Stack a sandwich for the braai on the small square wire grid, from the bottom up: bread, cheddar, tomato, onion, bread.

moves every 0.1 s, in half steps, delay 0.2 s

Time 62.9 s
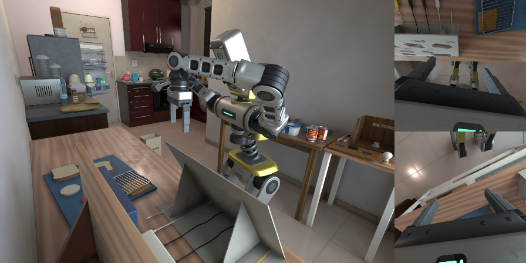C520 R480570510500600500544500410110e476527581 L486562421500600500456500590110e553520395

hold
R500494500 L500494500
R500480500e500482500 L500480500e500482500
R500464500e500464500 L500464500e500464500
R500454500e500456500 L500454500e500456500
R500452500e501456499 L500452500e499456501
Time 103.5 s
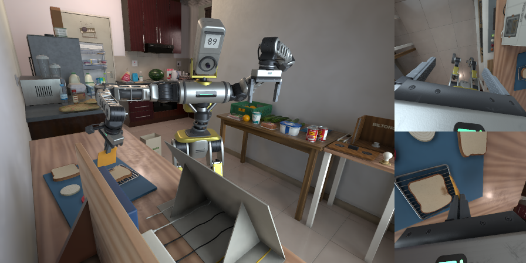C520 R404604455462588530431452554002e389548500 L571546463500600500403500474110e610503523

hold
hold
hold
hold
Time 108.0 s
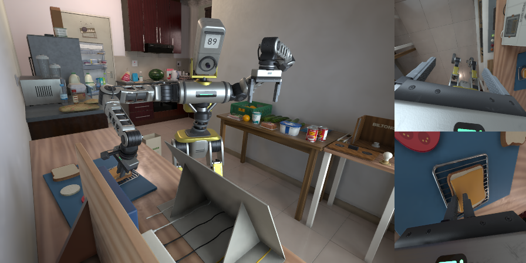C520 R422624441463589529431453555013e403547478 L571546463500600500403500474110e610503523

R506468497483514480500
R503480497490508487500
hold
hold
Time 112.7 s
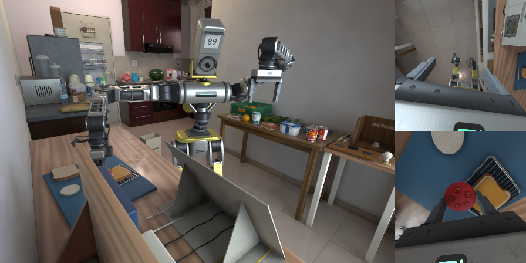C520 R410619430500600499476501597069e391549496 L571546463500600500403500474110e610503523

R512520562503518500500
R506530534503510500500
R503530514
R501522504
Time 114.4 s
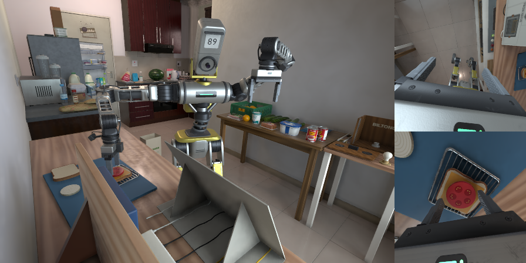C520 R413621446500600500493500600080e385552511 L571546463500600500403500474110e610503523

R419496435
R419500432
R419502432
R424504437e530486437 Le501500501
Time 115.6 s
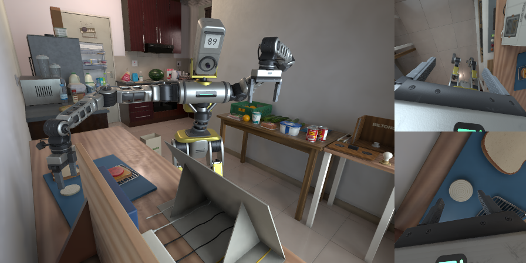C520 R379621419500600500493500600080e396549488 L571546463500600500403500474110e610503523

hold
R503518503
R501536504
R501542501
R501536501
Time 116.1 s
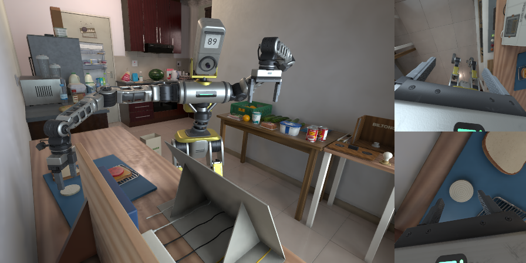C520 R380623419500600500493500600080e396550488 L571546464500600500403500474110e610503523

R501526501
R500518500
hold
R500502500
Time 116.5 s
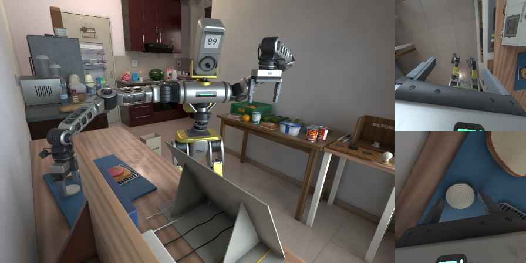C520 R380630420500600500494500600080e397552486 L571546463500600500403500474110e610503523

hold
hold
R500500500500500500481
hold
hold
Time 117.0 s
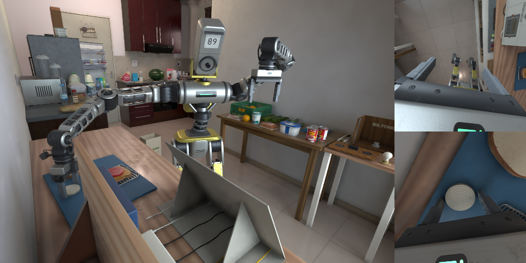C520 R380632420500600500493500600080e397553486 L571546463500600500403500474110e610503523

hold
R500490500
R500468500500500500497
R506446506500506500496
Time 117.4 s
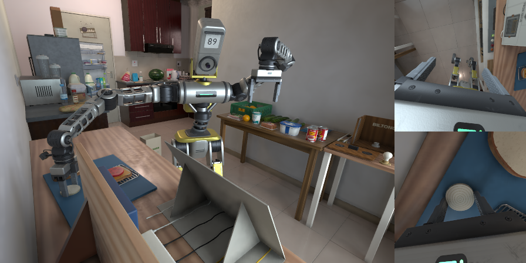C520 R380631420500600500493500600062e397553486 L571546463500600500403500474110e610503523

R517434514500512500500
R516456513500510500500
hold
hold
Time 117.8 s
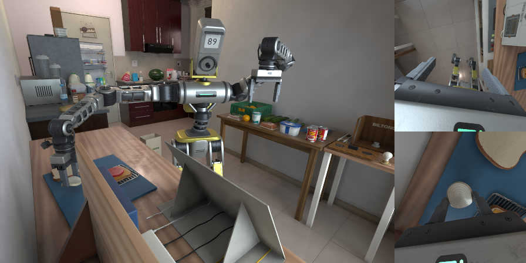C520 R381621421500600500498500600058e394549490 L571546463500600500403500474110e610503523

R500500500
R500498500500500500503
hold
R500500500500500500497
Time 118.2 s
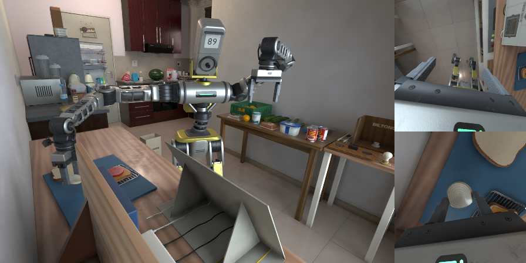C520 R382619422500600500500500600058e393549492 L571546463500600500403500474110e610503523

hold
R507498507500504500500
R517496514500512500500
R514496511
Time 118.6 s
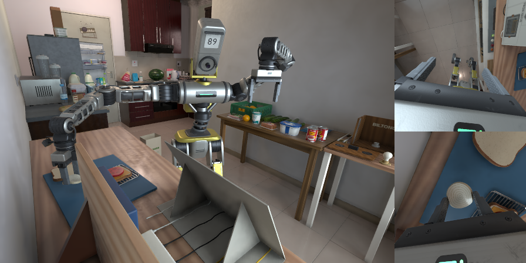C520 R382619422500600500500500600059e393549492 L571546463500600500403500474110e610503523

hold
hold
R500520500
R500538500
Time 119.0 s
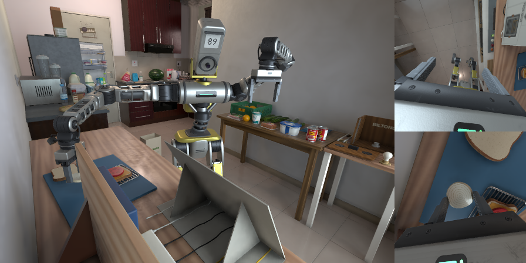C520 R385619424500600500505500600059e392549494 L571546463500600500403500474110e610503523

R500540500
R500530500
R500516500
hold
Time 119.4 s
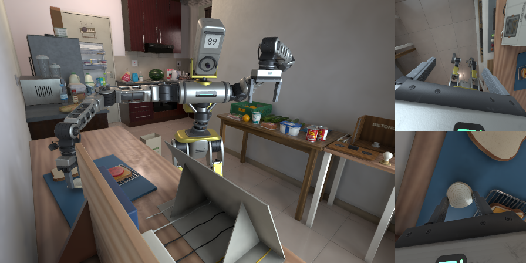C520 R385626424500600500505500600059e392550493 L571546463500600500403500474110e610503523

hold
hold
R500500500500500500524
hold
hold
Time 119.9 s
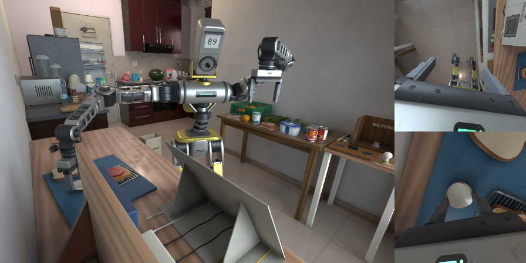C520 R385627424500600500505500600059e393551492 L571546463500600500403500474110e610503523

hold
R501506501
R504516501
R506522500
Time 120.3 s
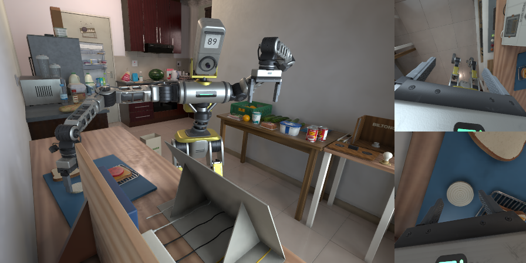C520 R385627424500600500505500600083e393551492 L571546463500600500403500474110e610503523

R504520499
R503514500
hold
hold
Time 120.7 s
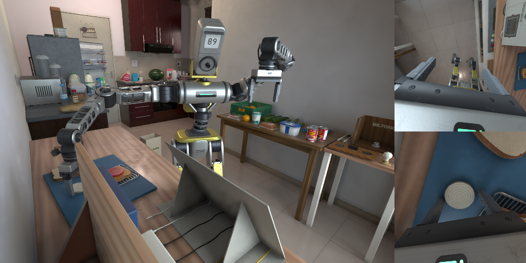C520 R386631424500600500505500600083e393552491 L571546463500600500403500474110e610503523

hold
R496498499500500500479
R493498499
hold
R499498499
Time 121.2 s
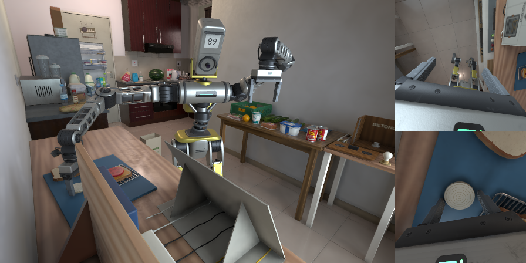C520 R385632424500600500505500600063e393552491 L571546463500600500403500474110e610503523

R500482500
R501460501
R509440508500506500500
R520432517500514500500
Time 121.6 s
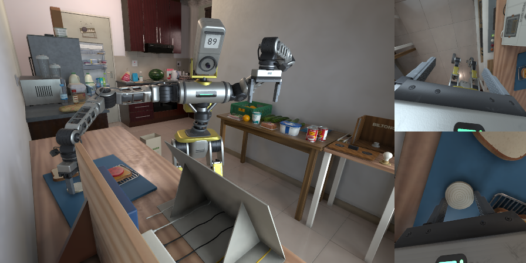C520 R385630424500600500505500600063e393551491 L571546463500600500403500474110e610503523

R541450535500530500500
R564476552501544499500
R574494561501550499500
R576500563500550500500
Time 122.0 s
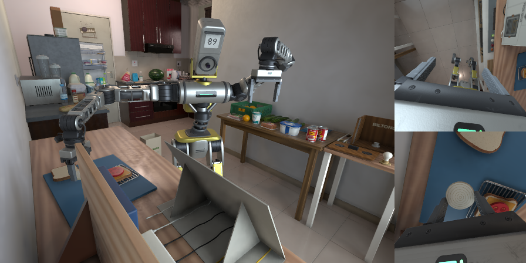C520 R390618428500600500517500599063e389549499 L571546463500600500403500474110e610503523

R576504563500550500500
R570508557501546499500
R551520542501534499500
R530532524501520499500
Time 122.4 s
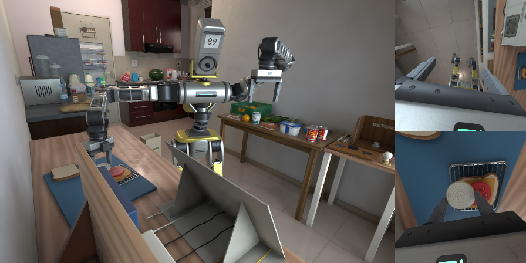C520 R406617441499600499552501586063e385551509 L571546463500600500403500474110e610503523

R513530510
R503522503501502499500
R500512500
hold
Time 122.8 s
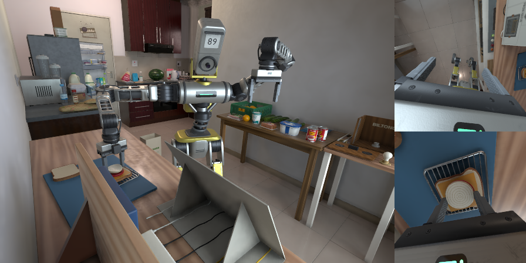C520 R414622447500600500566500575063e385552511 L571546463500600500403500474110e610503523

hold
hold
R500500500500500500540
R500500500500500500540
R500500500500500500536
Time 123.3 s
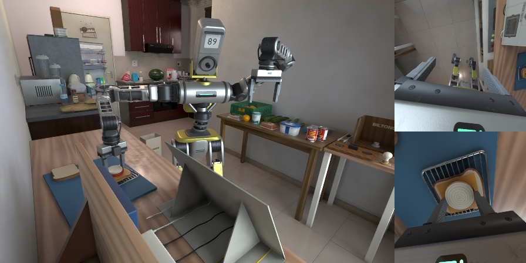C520 R414624447500600500566500575063e385552511 L571546463500600500403500474110e610503523

hold
hold
hold
R497488500
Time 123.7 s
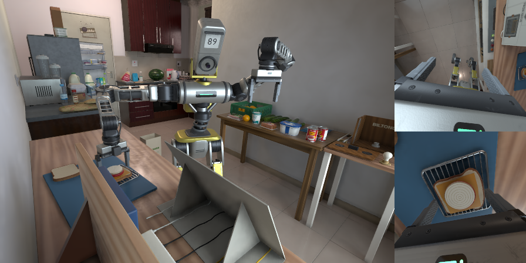C520 R414624447500600500566500575110e385552511 L571546463500600500403500474110e610503523

R496466501
R477458503
R445466505500502500500e495510534
R418480507500504500500e493514538
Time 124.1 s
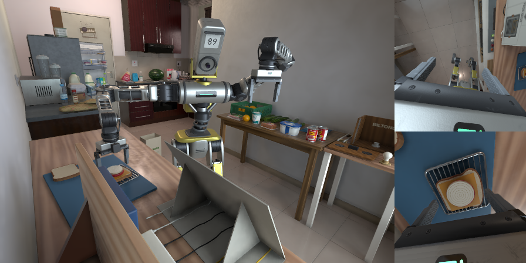C520 R413619447500600500566500575110e385552512 L571546463500600500403500474110e610503523

R407492510500506500500e495512534
R403500511500506500500e496508530
R401502510500504500500e497508523
R401502510501504501500
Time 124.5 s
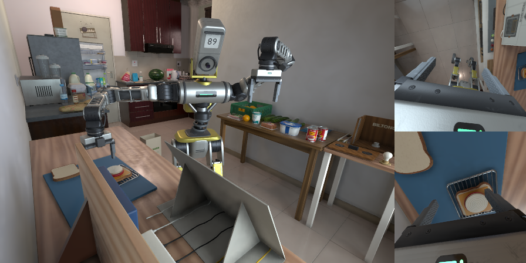C520 R395615449501600500568500573110e383554519 L571546463500600500403500474110e610503523

R401502510500504503500
R403502511499504501500
R404500510500506500500
R414502508
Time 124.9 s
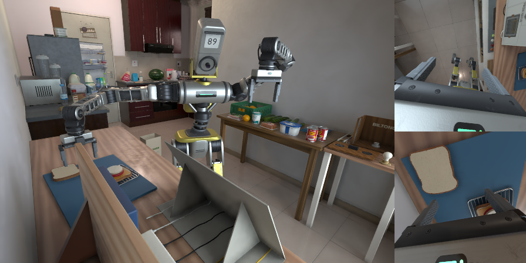C520 R373616451500600500570500571110e383555522 L571546463500600500403500474110e610503523

R432504506500502503500
R453508505500502503500
R476514502
R489514500
